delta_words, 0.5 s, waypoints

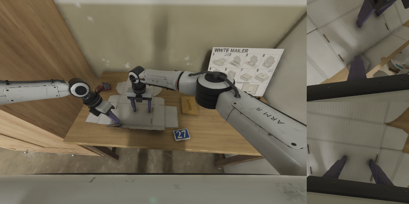R -71 543 354, -1 100 -6, 100 0 -7, 80. L -203 517 264, 29 96 -5, 85 -28 -45, 0. Base. Head 0 53. Camera 558, 0 79 61, 100 0 0

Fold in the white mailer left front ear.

R right 2 down 19 near 4 tipnear 1 ccw 1 open 1 L left 8 up 4 away 51 tipaway 2 ccw 6 tipleft 1 B500500500
